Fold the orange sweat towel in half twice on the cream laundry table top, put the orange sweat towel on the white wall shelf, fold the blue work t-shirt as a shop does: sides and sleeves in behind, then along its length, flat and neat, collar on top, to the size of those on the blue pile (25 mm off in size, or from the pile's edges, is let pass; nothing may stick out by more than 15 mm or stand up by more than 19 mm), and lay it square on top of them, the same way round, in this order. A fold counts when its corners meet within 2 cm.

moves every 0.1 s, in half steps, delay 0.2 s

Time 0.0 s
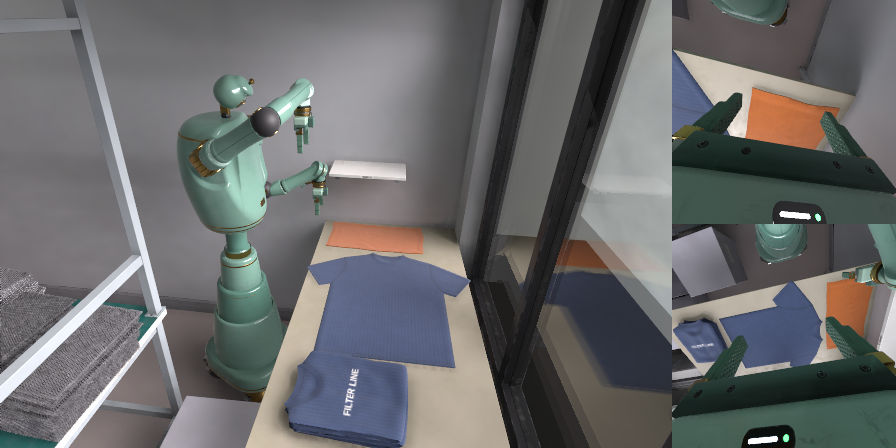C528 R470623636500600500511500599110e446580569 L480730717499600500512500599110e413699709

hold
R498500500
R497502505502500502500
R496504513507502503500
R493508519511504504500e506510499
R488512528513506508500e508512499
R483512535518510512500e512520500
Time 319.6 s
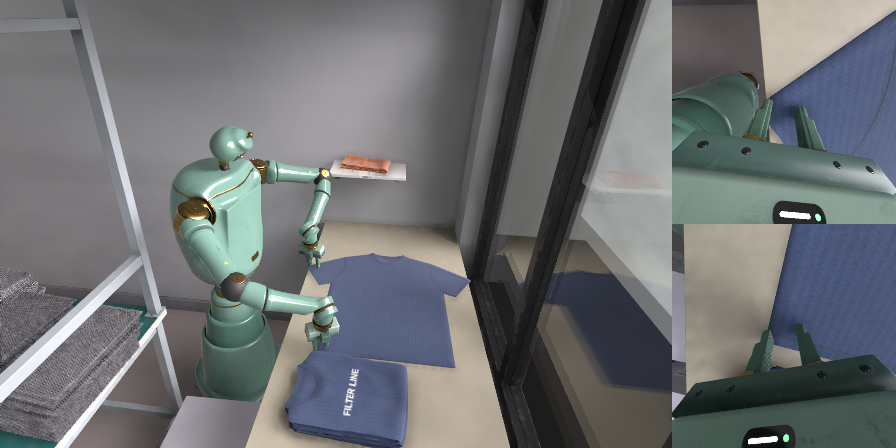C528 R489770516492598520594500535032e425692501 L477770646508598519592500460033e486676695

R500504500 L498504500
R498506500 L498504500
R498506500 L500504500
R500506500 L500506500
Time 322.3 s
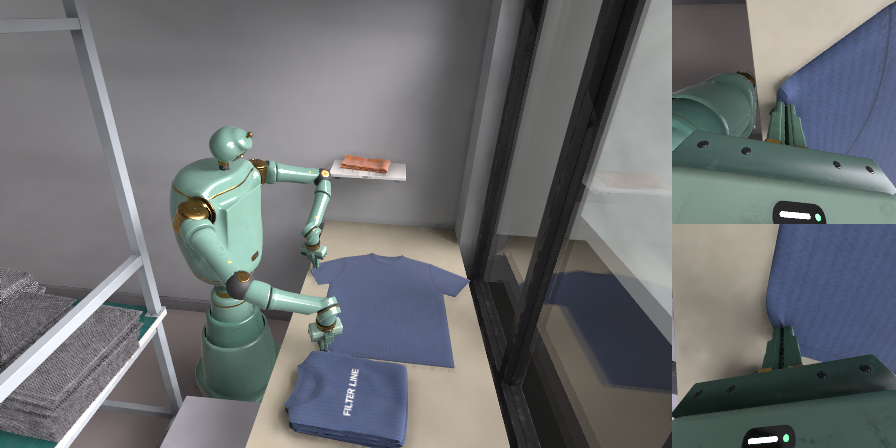C528 R492772517493598519593500535003e428693505 L479771645509598519592500460002e486676693

R502506502
hold
hold
hold
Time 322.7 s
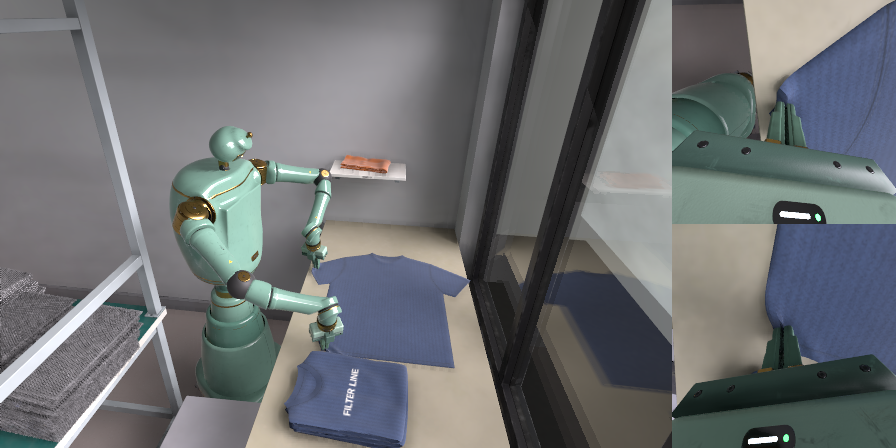C528 R493772517493598519593500536003e429693506 L480771645509598519592500460002e486676693

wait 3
R498502500 L502502500500498500500
R498498500 L502498500
R498492500500502500495 L500492500
R496486501 L498486498
R494484503 L494482501502500502500
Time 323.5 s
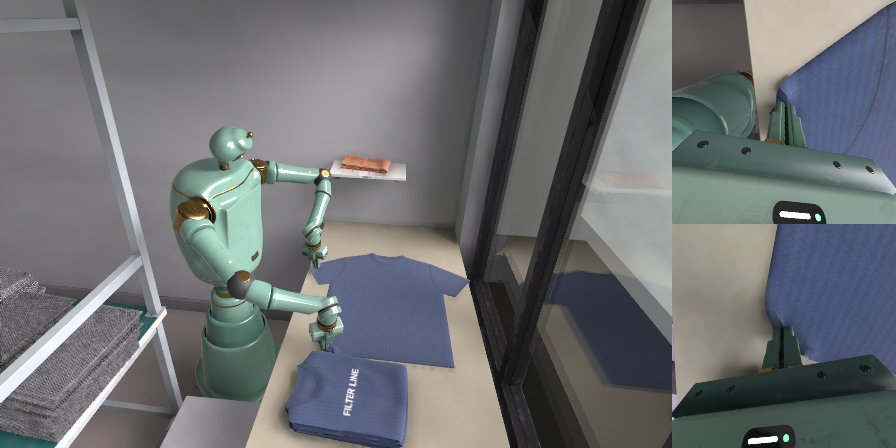C528 R492771517493598519594500535003e428693505 L480771645508598519592500461002e486676694

R492482501500500502500 L490482501503500504500
R488482502499500504500 L488482502503500506500
R486484502 L488484502503500506500
R484486502498500502500 L486486504503500506500
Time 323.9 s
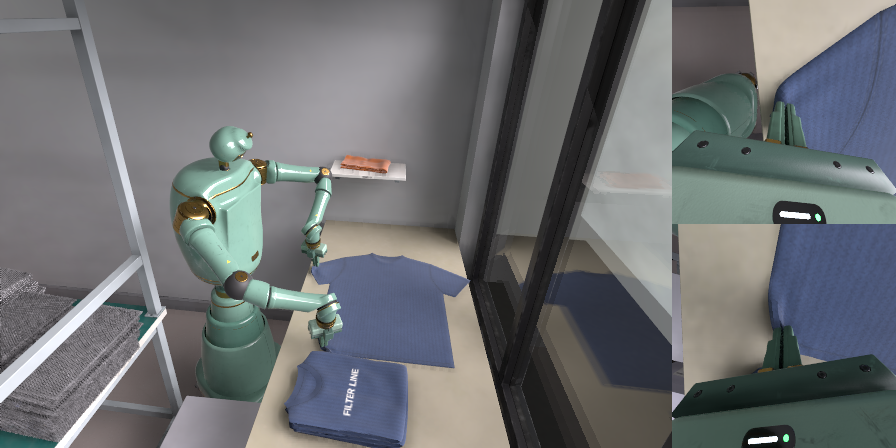C528 R491768517492598519594501535002e427691502 L479767645507598520592502461002e486673694

R486488502 L486488504503500506500
R488490502500500502500 L488492504
R490492501 L492494501500500502500
R494496501500500502500 L494496501500500502500
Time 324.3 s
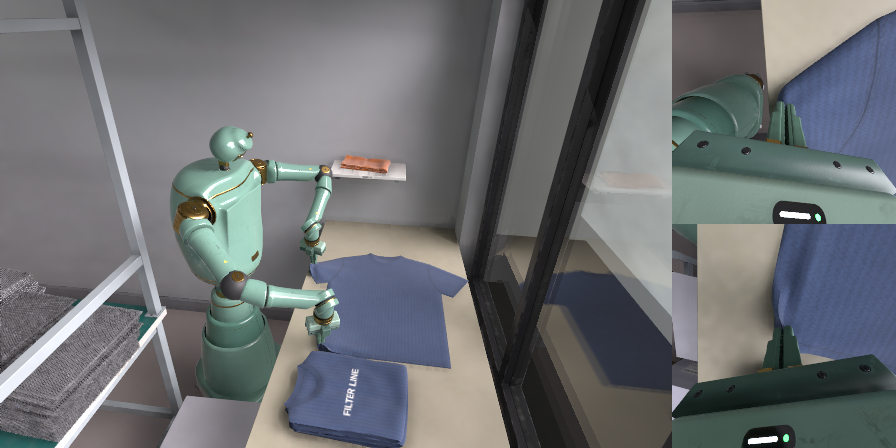C528 R488765518491598518594502535002e424690500 L476764645503598522592506461002e487672694

hold
hold
hold
hold
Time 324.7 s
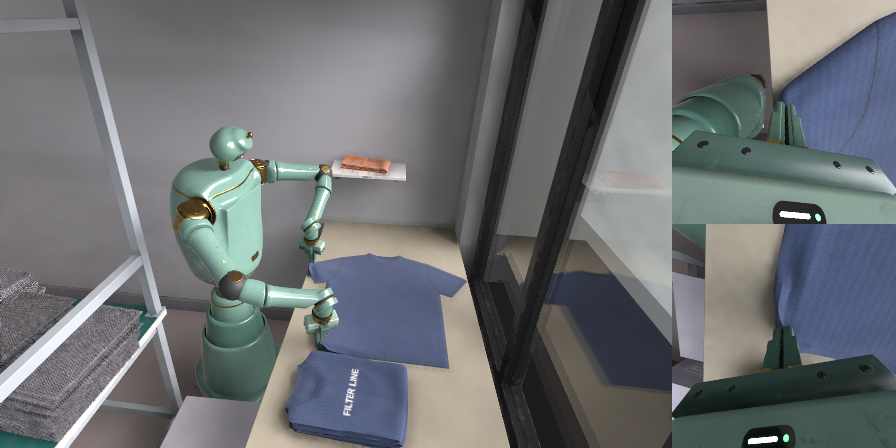C528 R487765518490598518594503535002e424689499 L475764645502598522592507461002e487671694

hold
R492500501 L492500501500500502500
R484500504 L484500504
R473498506498500502500 L473498506503500504500
R465498507499500504500 L465498507503500506500
R459498508 L459498508503500506500
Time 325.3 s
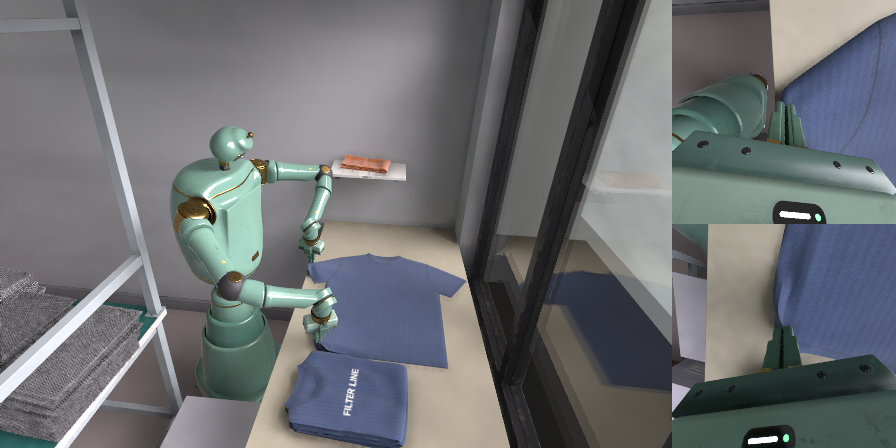C528 R485765519490598518594503535002e422689497 L473764646501597522592508461002e487672694

R453500509501500504500 L453498511503500508500
R451500511 L451498511503500508500
R451500511499500504500 L451498511503500508500
R451498511499500504500 L451498511503500508500
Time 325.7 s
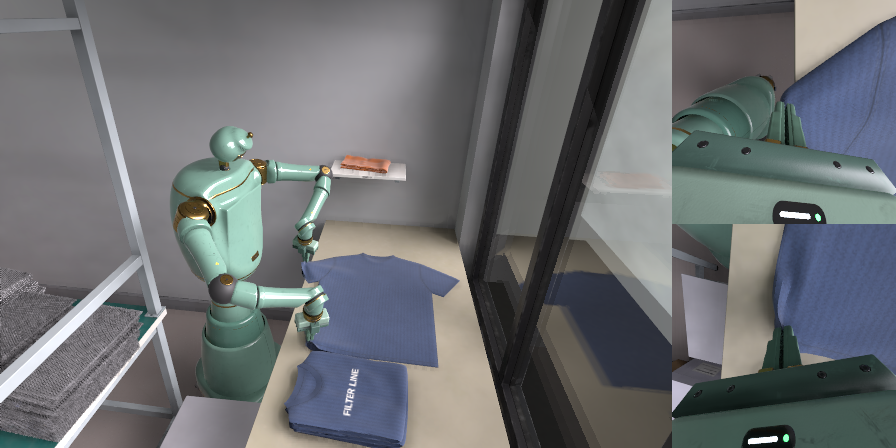C528 R476764520488598517594506535002e415689492 L464764648496597525591514461002e487673693

R451498511499500504500 L451498511503500508500
R451498511501500504500 L449498509503500508500
R451500511501500504500 L451498509503500508500
R451500509499500506500 L451498511503500510500
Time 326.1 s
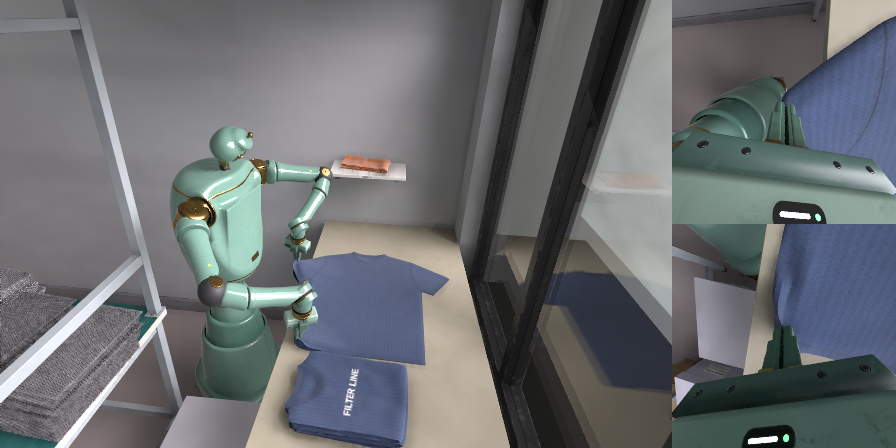C528 R466764523486598516594508534002e409687488 L454763650491596527590519461002e487674692

R451500511 L451498511503500510500e496522499
R451498511499500504500 L451498511503500508500e491532505
R451498511499500504500 L451498511503500508500e492530501
R457498510 L457498508503500506500e497520492
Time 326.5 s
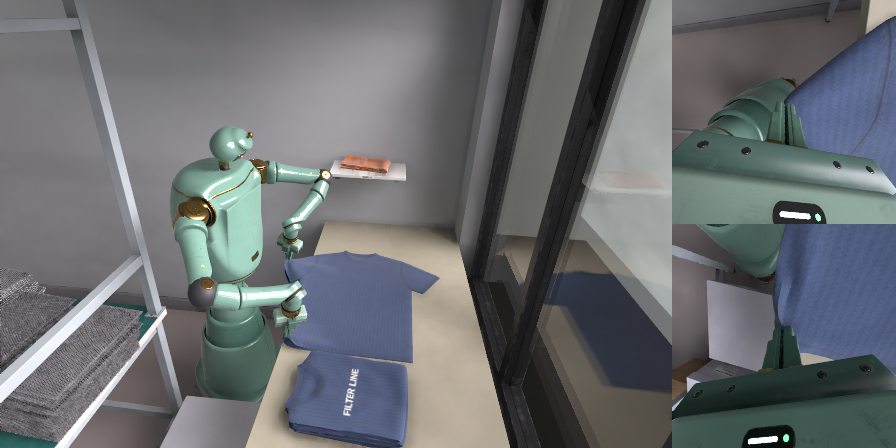C528 R455764525483597516593511534002e403686486 L443763652485595529589526462002e486679691

R463500507501498504500 L463500507503500506500
R470500504 L473498506503500506500
R479500505500500502500 L479498505
hold
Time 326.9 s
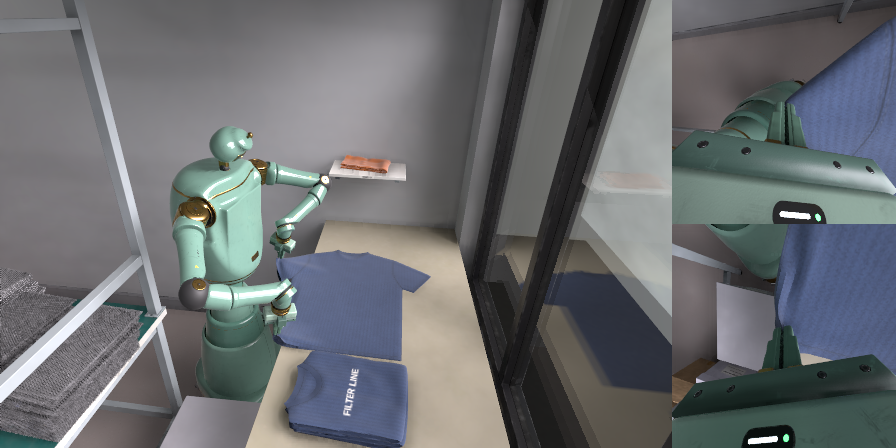C528 R446764527480597515593513535002e398686484 L434763654481593531588531462002e485682690

L496500501
hold
hold
R498498500498500500500
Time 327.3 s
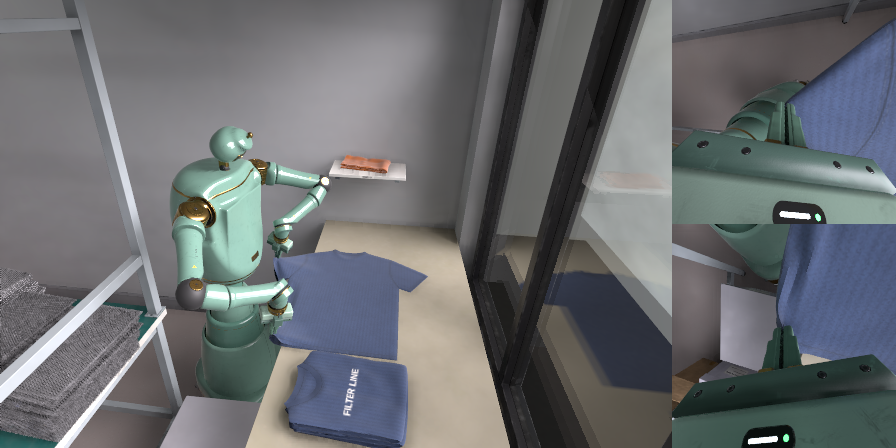C528 R445764527480597515593514535002e398686484 L432763655480593531587531462002e485683689

hold
hold
R500500500
hold
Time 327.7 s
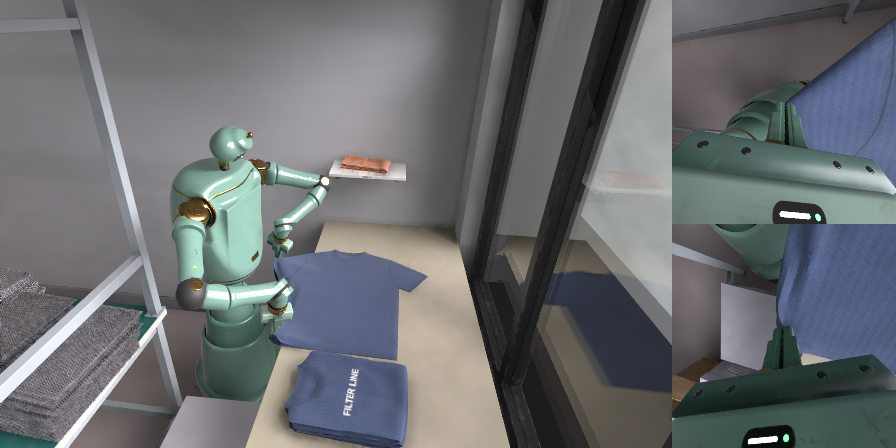C528 R445764527480597514593514535002e398685484 L432763655480593531587531463002e485683689

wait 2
R500498500 L502490500
R502494500500500502500 L506478499
R504490499499500504500 L512466498500500502500
R506488499499500504500 L520458497
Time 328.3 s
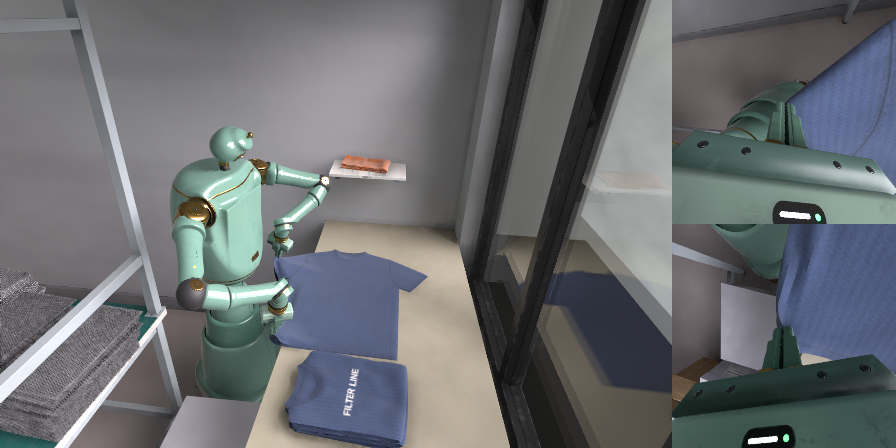C528 R445764527480597515593514535002e398685484 L433760654480593531587531463002e486681690

R508486499499500504500 L526450496503500504500
R510484499497500507500 L530446496
R512486498497500507500 L534444495503500504500
R514486498497500507500 L536446495
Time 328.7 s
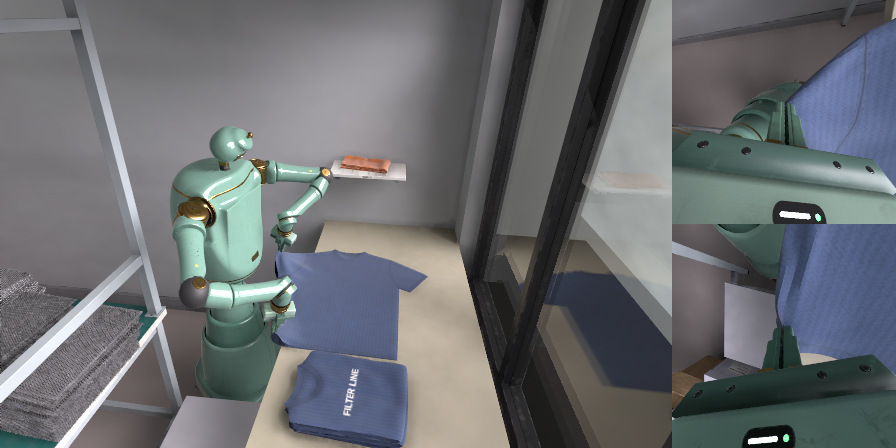C528 R447761527476596513592518534002e401684484 L439750654479592532587533463002e487671692

R514486500497500507500 L539448492501500504500
R514486498497500507500 L542450494
R514486498499500506500 L546454493503500504500
R516488498499500506500 L549456493
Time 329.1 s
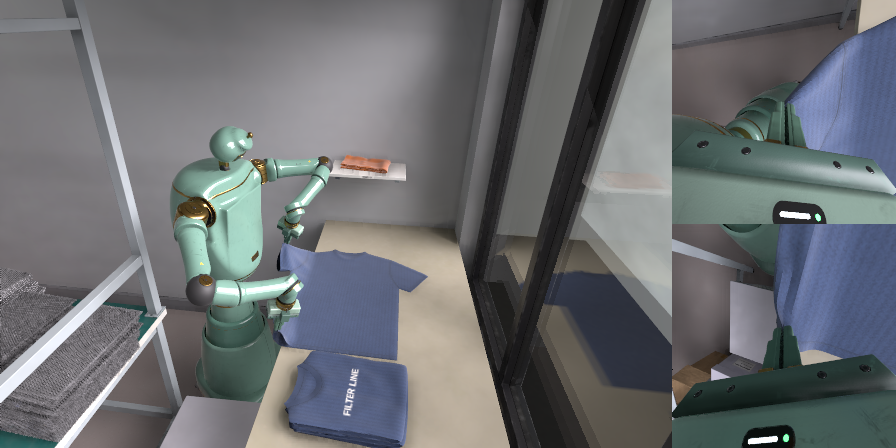C528 R450758527471595511591523534002e406683486 L447739652476592532586535463002e487659696

R516490498497500507500 L551460491503500504500
R516492498497500507500 L553468492
R516492498497500507500 L555472492500500502500
R518492497 L559474491500500502500
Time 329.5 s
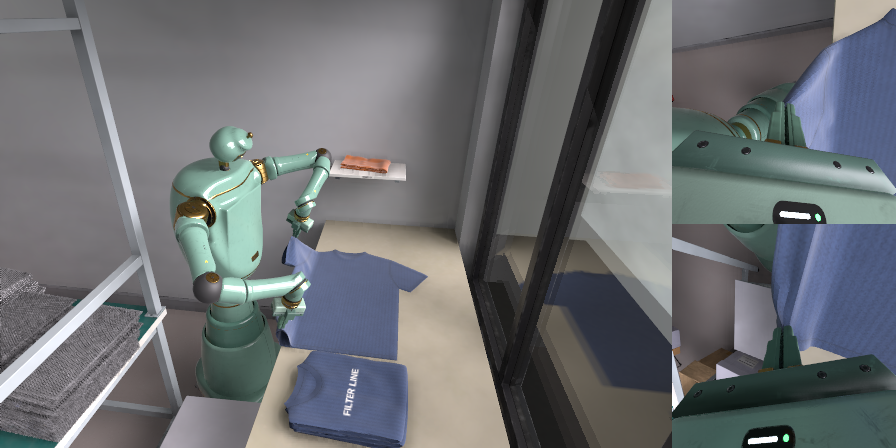C528 R453756526467594510590528533002e411682488 L458730651474590534585538463002e485652698

R518492497499500504500 L561478491503500504500
R518494497497500507500 L563482491
R520496497497500507500 L563488491502500502500
R520498497497500507500 L563494491502500502500
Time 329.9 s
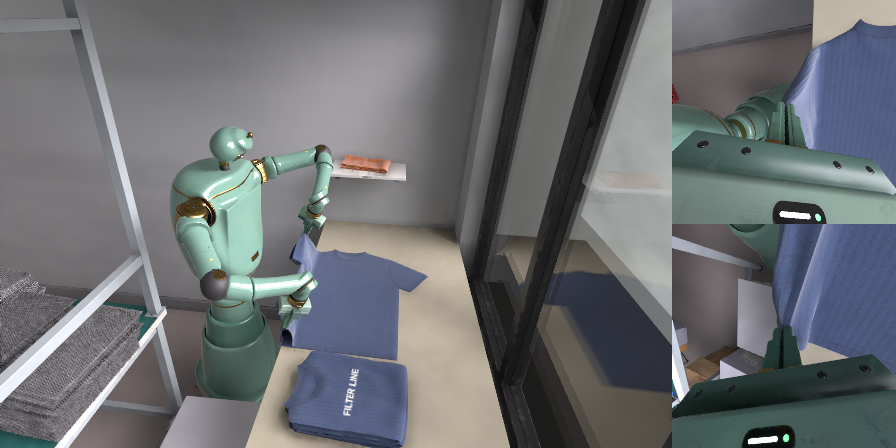C528 R458754525463593508589532533002e416682490 L472725648472589535584541464002e485648697

R521500495497500507500 L563500491502500502500
R523502495497500508500 L563504491501500504500
R524502497497500508500 L563508491
R524502499497500507500 L561510491502500502500
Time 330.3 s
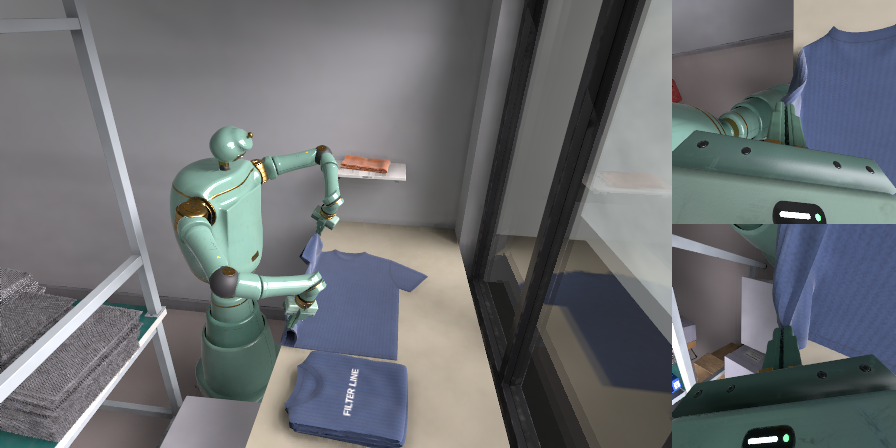C528 R462755524458590507587538532002e422682494 L486725646469588536583543465002e487649692

R520504497497498507500 L559516491502500502500
R518506497497498507500 L557520492502500502500
R516506498497500507500 L552524494502500502500
R514506498497500505500 L544524496
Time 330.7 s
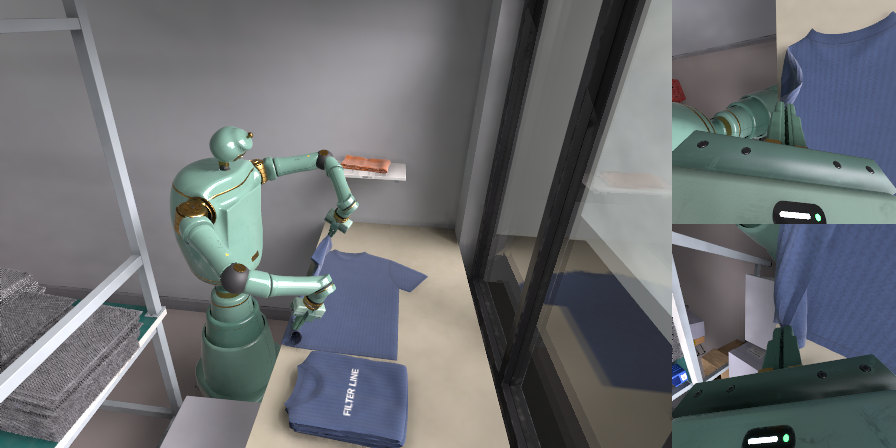C528 R467756524453588505584543532002e428682500 L499728644467587537582546465002e489653685

R510504499498500502500 L532522495500500500500
R506504499498500502500 L522514497
L510508499
hold
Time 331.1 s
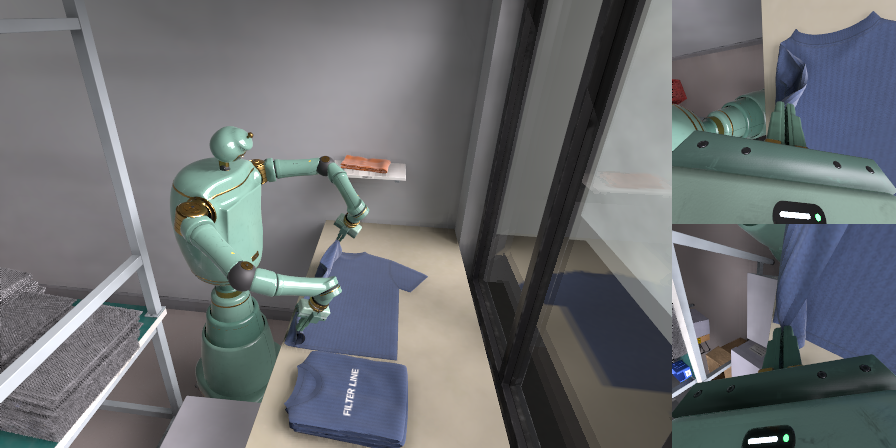C528 R470757523450587504583546531002e432683503 L507733643465586537581547466002e490657680

hold
hold
L500498500
hold
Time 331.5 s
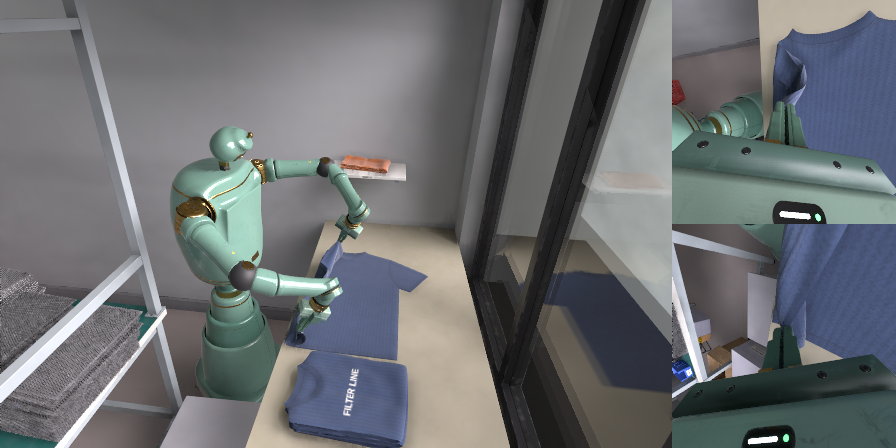C528 R470757523450587503583547531002e432683503 L507733643466586537581547466002e490658680

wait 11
R498498500
R496498501 L496500501 B501500500
R494498501 L492500501 B503500500
R492500501 L490498501 B504501500
R488500502 L490498501 B505501500
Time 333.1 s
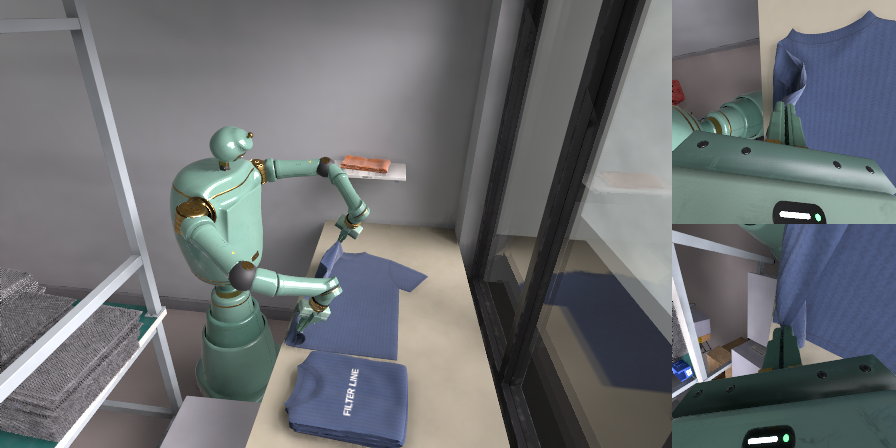C528 R470757523450587503583546531002e432683503 L507733643466586537581547466002e491658680

R484500502500500502500 L486500502 B506501500
R482498503 L482500503 B508501500
R480500503 L480498503 B509502500
R480500503 L480498503500500502500 B510502500
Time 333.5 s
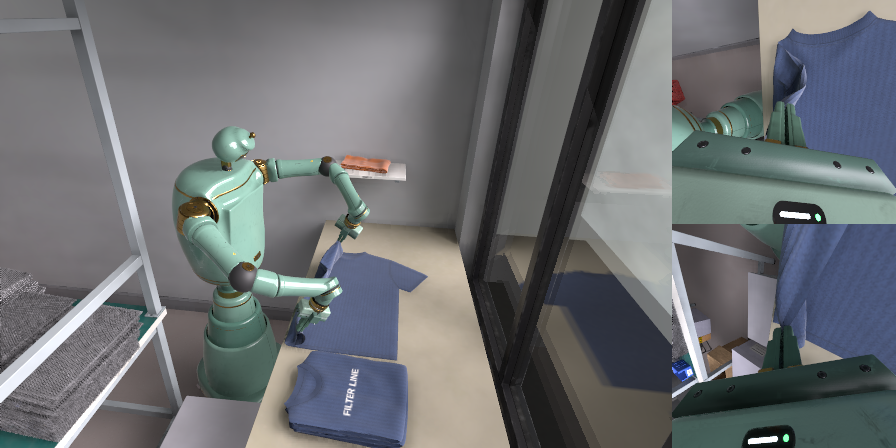C528 R469757523450586503583547531002e433683500 L507733643466586537581547466002e493657681

R476498503 L476498503 B512502500
R474498504 L474498502 B513502500
R472500502 L472500502 B513502499
R470500504 L470500504 B514502500
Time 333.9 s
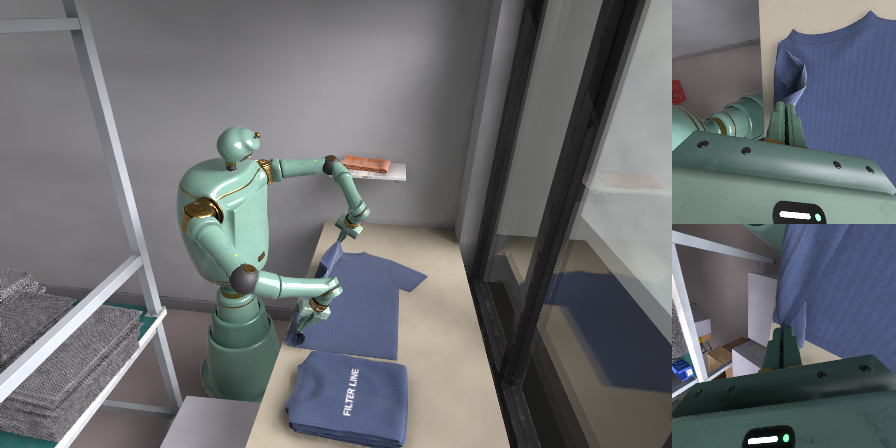C528 R470757523450586503583547531002e434683497 L507733643466586537581547466002e498656683

R468498505 L469498507 B515502500
R468500505 L468500505 B515502500
R466500505 L468500505 B516503500
R466498505 L466498505 B517503500
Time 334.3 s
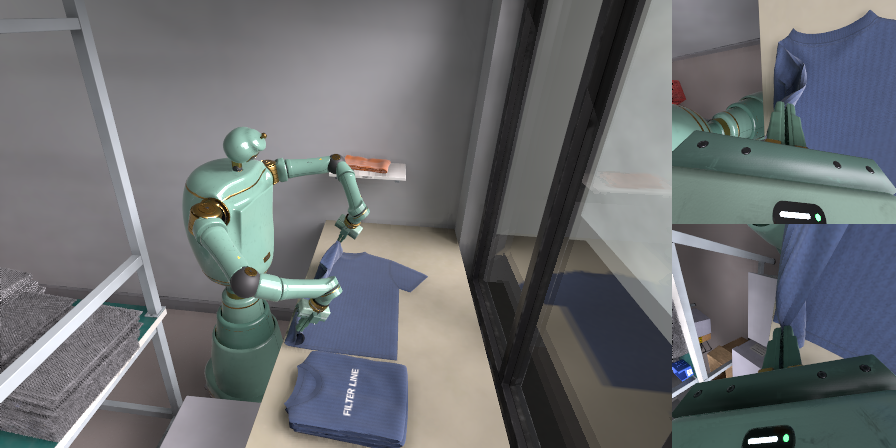C528 R469757523450586503583547531002e436682492 L507733643466586537581547466002e503656685

R466498505 L466500505 B517503500
R466500503 L466500505 B516503500
R464500505 L466498505 B516502500
R464498505 L466498505 B516502500
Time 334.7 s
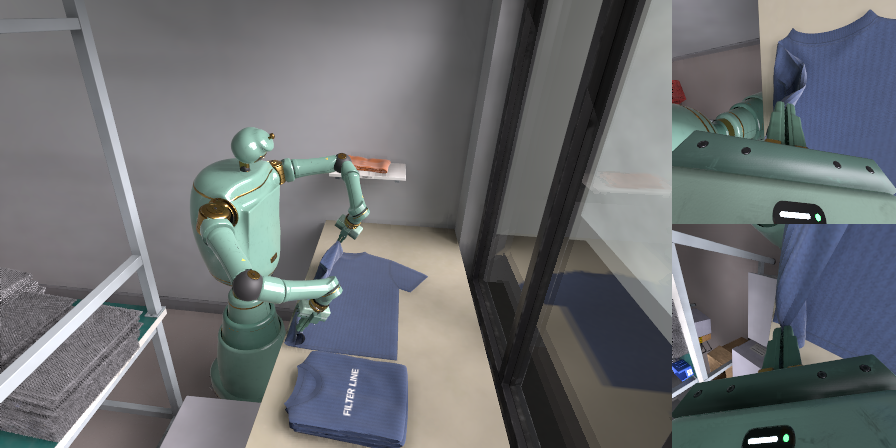C528 R469757523450586503583547531002e439682488 L507733643466586537581547466002e510655687

R466500503 L466500505 B516503500
R468500505 L468500505 B516503500
R471498506 L468498505 B516502500
R470498504 L468498505 B515502500
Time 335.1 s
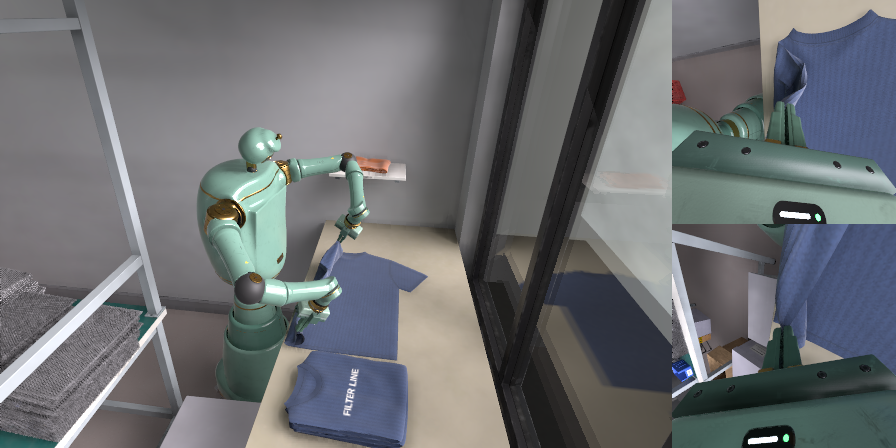C528 R469757523450586503583547531002e441681484 L507733643466586537581547465002e516655688

R470500502 L470500504 B514502500
R472500504 L472500504 B513502500
R474498504 L474498504 B512502500
R476498503 L478498503 B511502500
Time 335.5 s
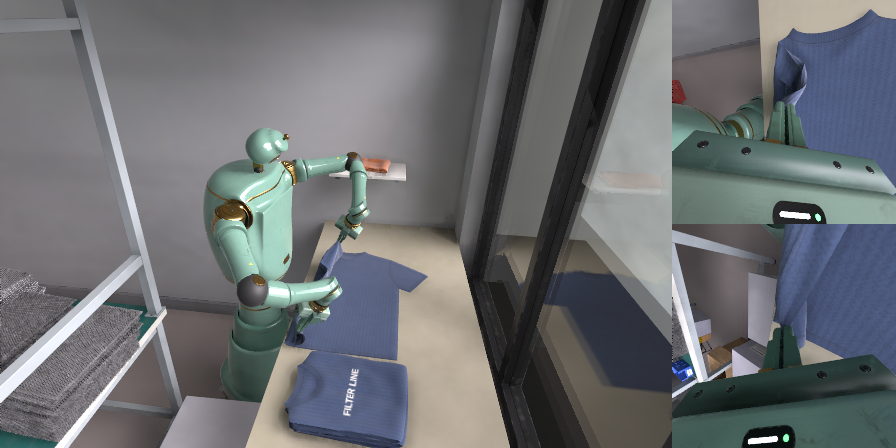C528 R469757523450586504583547531002e443681481 L507733643466586537581547466002e522654688

R478500503 L478500503 B510502500
R482500503 L480500503 B509502500
R484500502 L484498502 B508501500
R486500502 L486498502 B507501500
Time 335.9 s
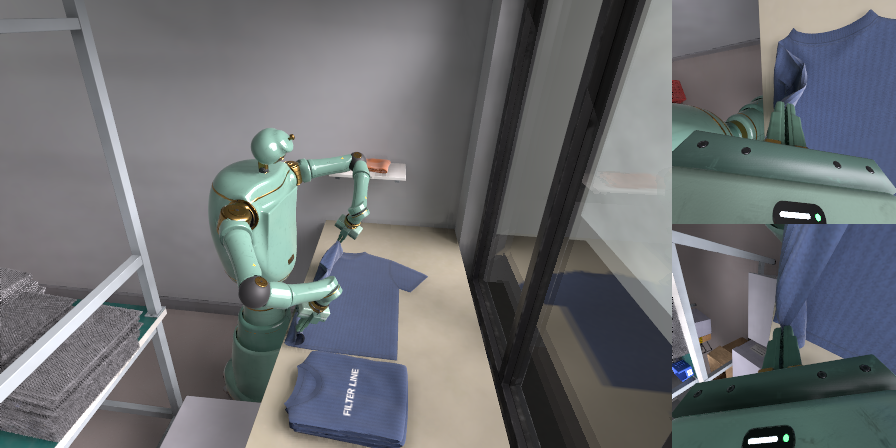C528 R469757523450586504583547531002e445681479 L507733643466586537581547466002e526654689

R488500500 L488500502 B505501500
R492498501 L492500501 B503500500
R494498503 B502500500
L496498501
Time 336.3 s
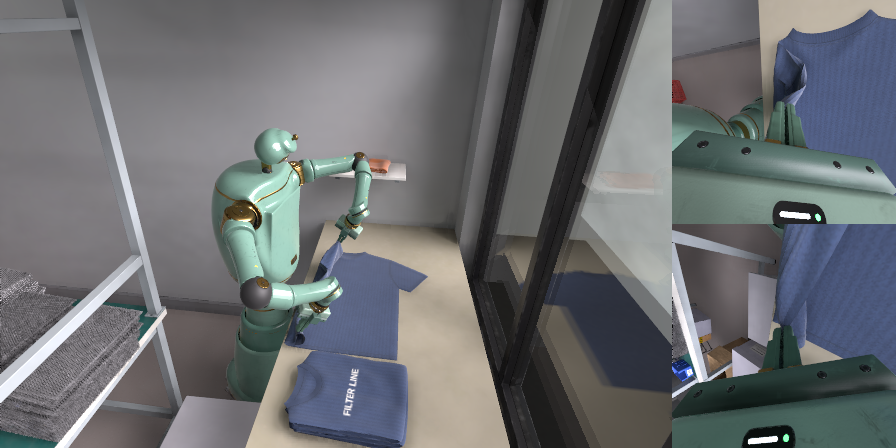C528 R469757523450586504583547531002e446680478 L507733643466586537581547466002e529654688

hold
hold
hold
hold
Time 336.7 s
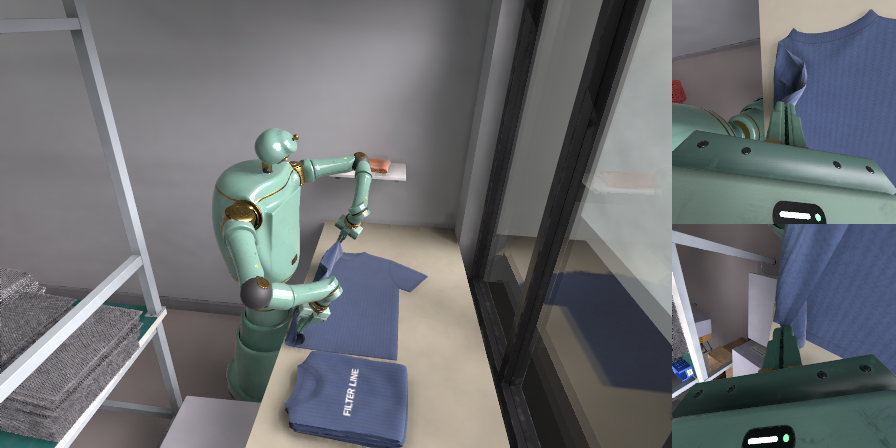C528 R469757523450586504583547531002e446680478 L507733643466586537581547466002e529654688

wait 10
L504502499
R502500500498500502500 L510508499500500502500
R504500499499500504500 L516512498503500504500
R506500497497500507500 L520516497503500506500
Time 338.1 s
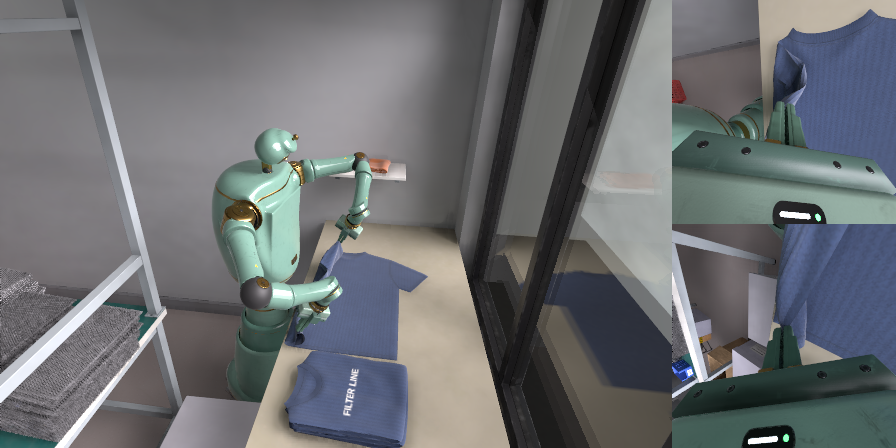C528 R469757523449586503582547531002e447681479 L508734643465586537581548466002e529655688

R506500497497500508500 L524522497503502508500
R508502499497500508500 L525526494503500508500
R508504499497500508500 L526528496503500506500
R508504499495500509500 L524528497503502506500
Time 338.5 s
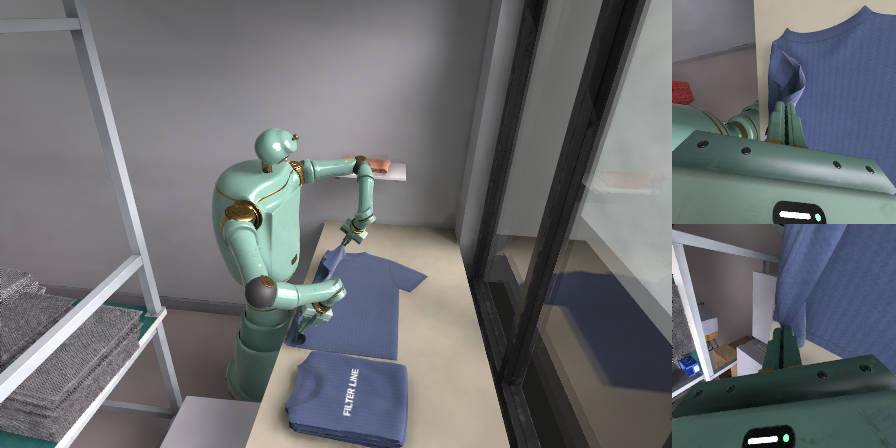C528 R471757523445583502580552530002e450681480 L513739642460583540578553467002e530659684

R508504497495500509500 L522528497503500508500
R508504497495498509500 L520528497503500510500
R508506499497500508500 L520530497503500510500
R510506499496500511500 L520532495503500510500
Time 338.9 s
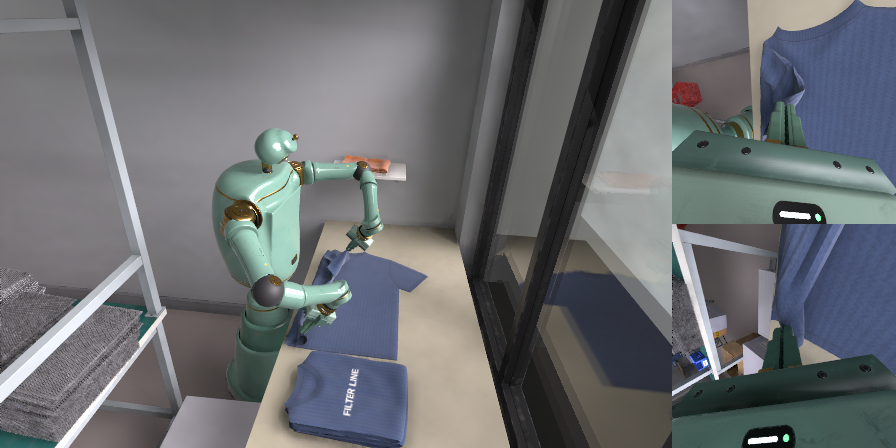C528 R473759522439579499576559528002e455682483 L518745641455579542574559468002e531664680

R508508501496500513500 L518534497505500509500
R508508499496500511500 L514534498505500509500
R508510499496500511500 L512534498503502510500
R508510499495500509500 L510534499503500508500
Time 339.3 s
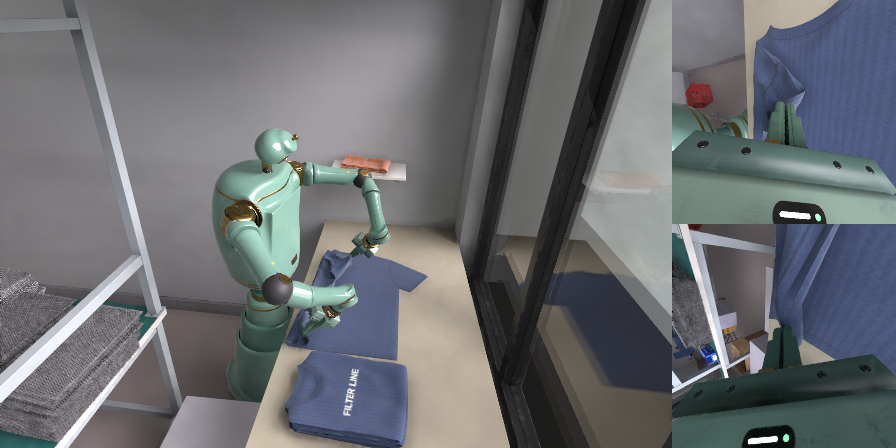C528 R475760522433574497571566526002e461683487 L522752640449573545569566470002e532671673

R506510499497500508500 L508532499503500508500
R506508499497500507500 L506528499503500506500
R504506501499500504500 L504520499503500504500
R502504500498500502500 L502514500
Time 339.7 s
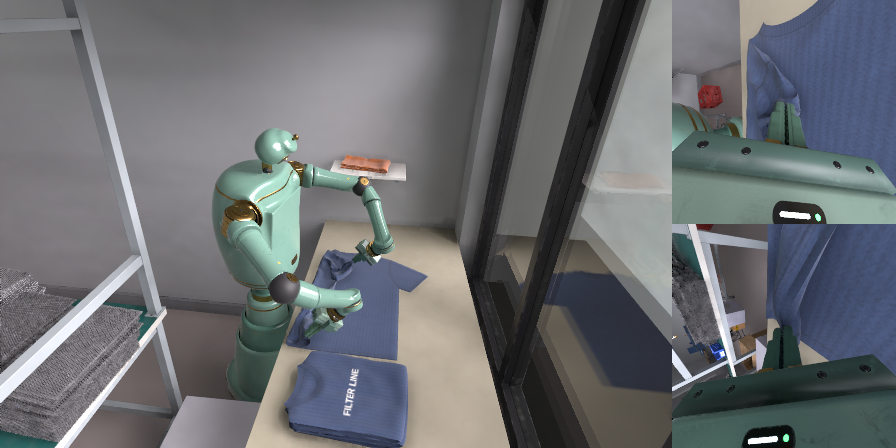C528 R477763522428569495566571525002e465685491 L524759640444569547565571472002e531678668

L500508500e496514501
L500502500
hold
R500500500500500502500
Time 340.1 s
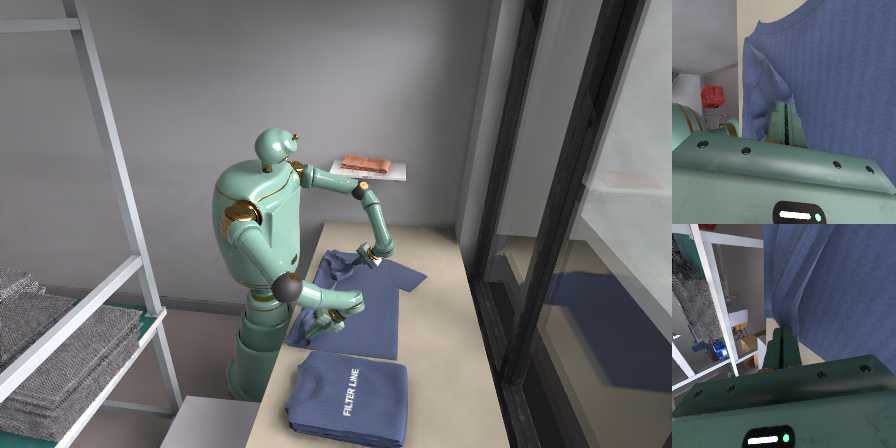C528 R477763522427568495566572524002e466685492 L524761640444568547564572473002e530680667

hold
R498498500
hold
hold
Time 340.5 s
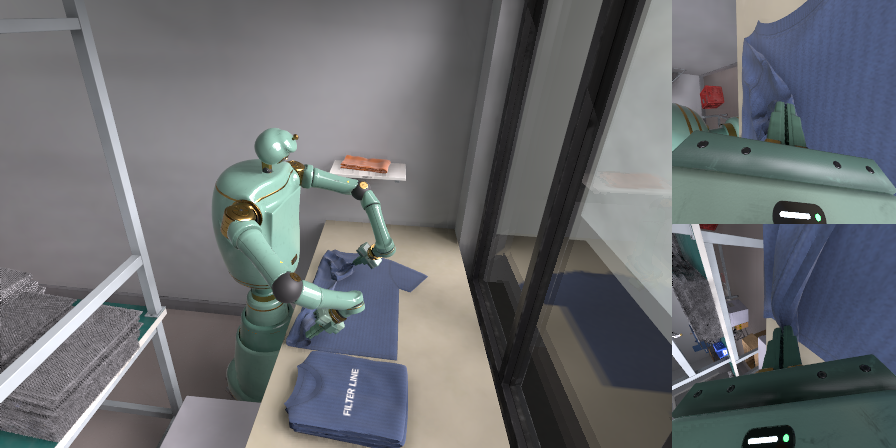C528 R477763522427568495565572524002e466685492 L524762640444568547564572473002e530680667

L500500500500500502500
R500500500500500500520 L500500500500500502520
hold
hold
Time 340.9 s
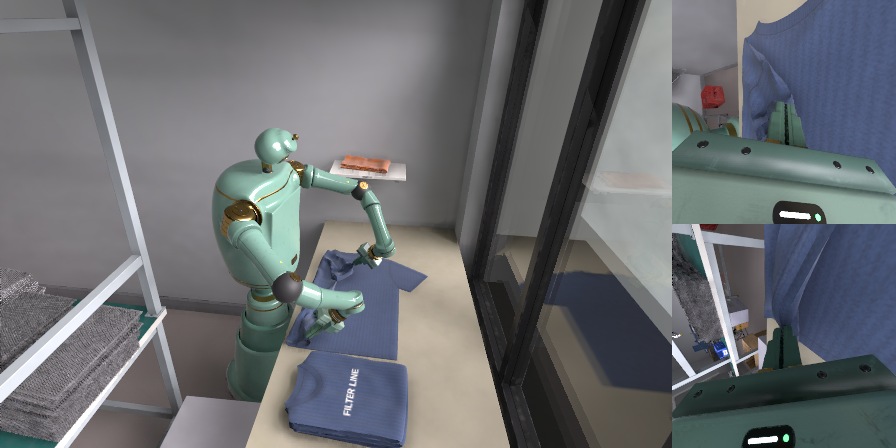C528 R477763522427568495565572524013e466685492 L524762640443568547564572473022e530681667

hold
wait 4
R502494502 L502496498
R508490501500500500504 L505490495500500500504
R514486500 L509486493
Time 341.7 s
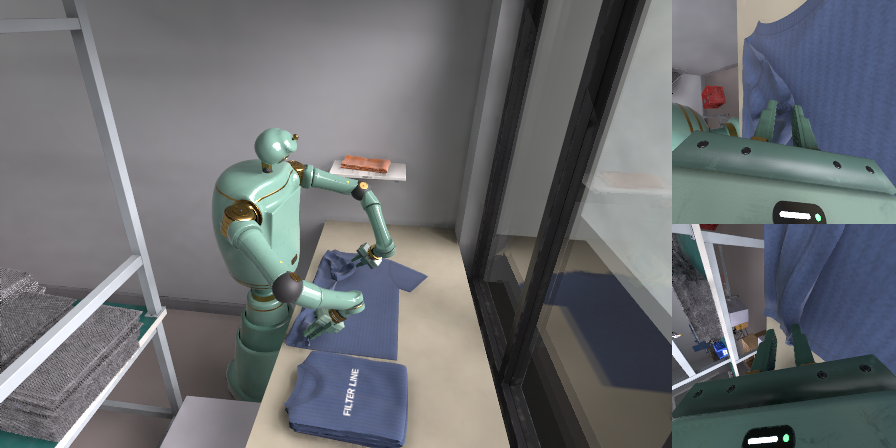C528 R477762522427568495565572524022e467685492 L525761639443568547564572473025e530681667

R516484502500500500503 L513482490500500500503
R521480503 L516478486
R525476502 L518476483500500500503
R523476503 L518478485
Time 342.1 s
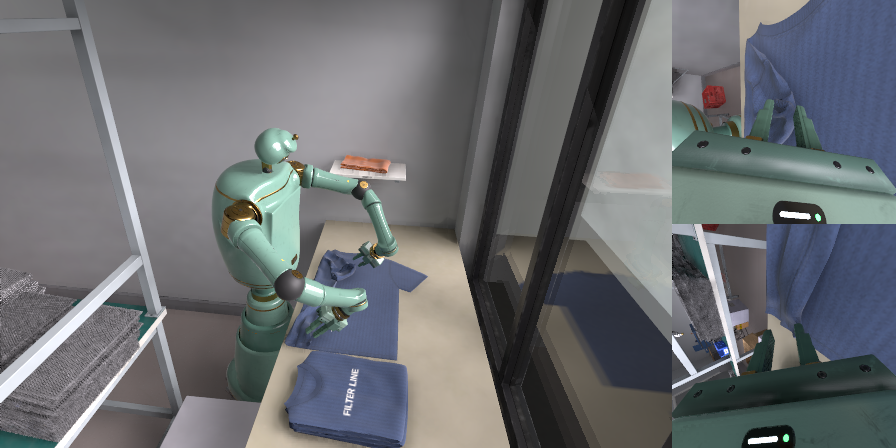C528 R481759522427568495565572524029e469683493 L527758637443568547564572473029e531678664

R518480501500500500504 L516480488
R514486502 L511486490
R510490501 L507490495
hold
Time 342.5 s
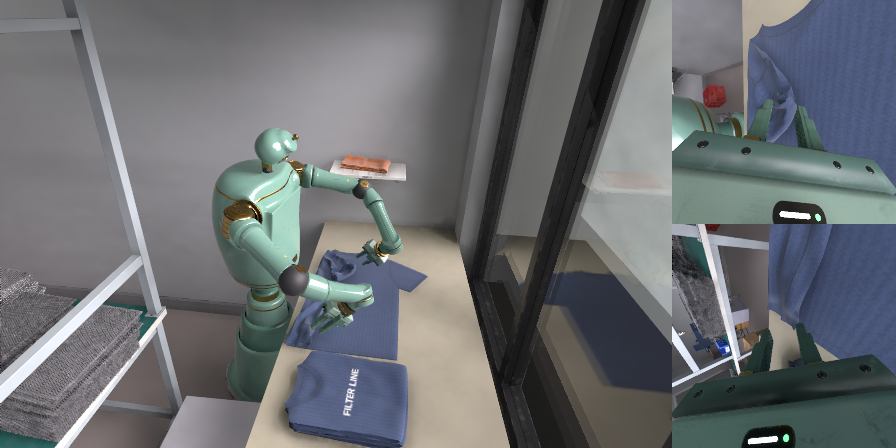C528 R485755522427568495565572524033e472680494 L531754634443568547564572473032e531676661

hold
hold
R496496501501502494500
R492494497501504490500
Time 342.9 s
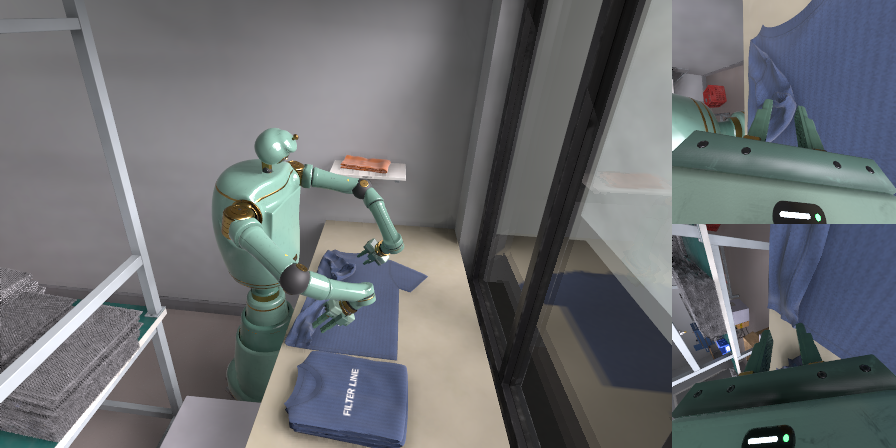C528 R486755522427568495565572524033e472680495 L531753634443568547563572473032e531676661

R487492494502508486500 L498498498
R483494494503510479500
R479496493504512475500
R475496494506514473500e426500452
